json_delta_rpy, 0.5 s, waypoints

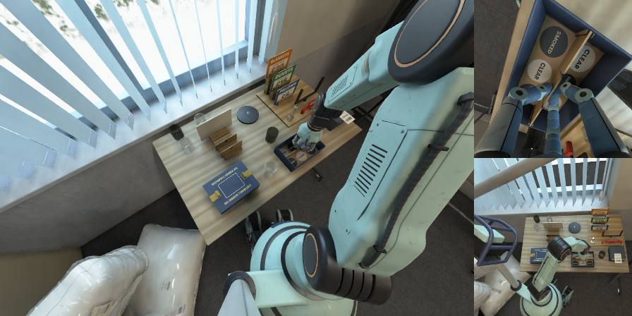R 367 -112 53, -3 0 -100, 88 47 -3, 0, tips 0 -10 146, 6 4 146, -6 4 145. Base. Camera 35 206 690, 42 -3 -91, -7 -100 0

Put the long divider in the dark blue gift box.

{"arm": {"position": {"x": -0.2, "y": 0.0, "z": 0.2}, "grip": 0.18, "thumb": {"thumb_x": 0.0, "thumb_y": -12.7, "thumb_z": 0.3}, "index": {"index_x": 11.3, "index_y": 6.1, "index_z": 0.2}, "middle": {"middle_x": -11.6, "middle_y": 6.3, "middle_z": 0.9}}}
